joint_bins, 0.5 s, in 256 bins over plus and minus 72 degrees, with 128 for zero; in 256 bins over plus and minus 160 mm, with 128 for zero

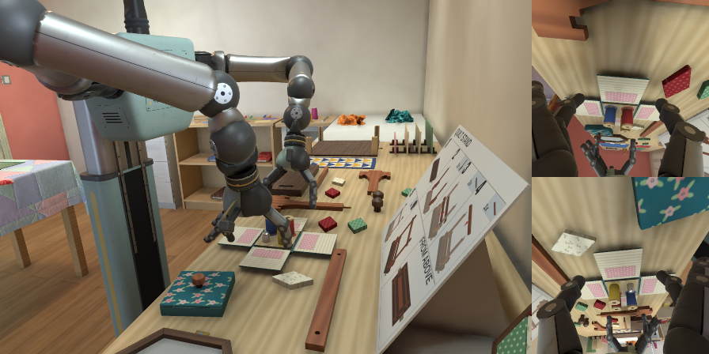R joints 108 53 -125 105 -53 20 -43, 502 -239 74, -5 35 -94, -100 -9 2, 106, tips 0 -63 145, 23 100 131, 0 61 147, -23 102 129. L joints 86 35 -100 111 -54 -2 -11, 475 15 63, 3 -43 -90, 99 10 -2, 105, tips 0 62 145, 23 -102 129, 0 -61 147, -23 -100 132. Torso joints 710. Camera 813 -830 397, -41 87 -28, 91 41 -6

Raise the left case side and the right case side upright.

123 129 132 126 127 126 125 213 128 128 128 128 128 128 128 128 128 128 128 128 128 128 128 128 128 128 128 214 128 128 128 128 128 128 128 128 128 128 128 128 129
